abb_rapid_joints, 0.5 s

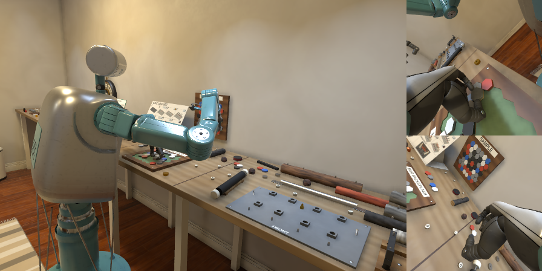R joints 84 50 -46 107 71 -83 19, 582 -221 189, 4 2 -100, 88 48 4, 23, tips 17 21 106, 16 73 107, 6 44 74. L joints 70 35 -68 126 67 -67 0, 395 14 31, 1 -4 -100, -14 99 -4, 16, tips 17 -25 107, 17 -67 108, 6 -44 63. Torso joints 178. Base. Camera -157 -1073 446, 60 76 -22, 79 -61 5
T_ROB_R: MoveAbsJ [84.4,49.7,-46.1,106.8,70.7,-83.3,19.1], vmax, fine, tool0;
T_ROB_R: g_MoveTo 23.0;
T_ROB_R: Set_thumb [16.7,20.5,106.2];
T_ROB_R: Set_index [16.5,73.3,107.4];
T_ROB_R: Set_middle [6.1,43.7,73.9];
T_ROB_L: MoveAbsJ [69.7,34.9,-67.5,126.2,66.9,-67.2,0.4], vmax, fine, tool0;
T_ROB_L: g_MoveTo 15.8;
T_ROB_L: Set_thumb [17.1,-24.9,107.0];
T_ROB_L: Set_index [17.2,-67.0,108.0];
T_ROB_L: Set_middle [6.5,-44.3,62.8];
Set_torso [177.8];
Set_base [0.0,0.0,0.0];

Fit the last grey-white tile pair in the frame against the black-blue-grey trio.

T_ROB_R: g_MoveTo 23.3;
T_ROB_R: Set_thumb [16.6,20.2,106.6];
T_ROB_R: Set_index [16.4,73.4,107.3];
T_ROB_R: Set_middle [6.1,43.8,73.7];
T_ROB_L: MoveAbsJ [68.9,35.4,-67.7,126.7,65.8,-66.8,0.9], vmax, fine, tool0;
T_ROB_L: g_MoveTo 0.3;
T_ROB_L: Set_thumb [17.7,-35.5,103.2];
T_ROB_L: Set_index [18.5,-56.1,103.3];
T_ROB_L: Set_middle [6.5,-44.4,62.7];
Set_base [0.1,-0.2,0.0];
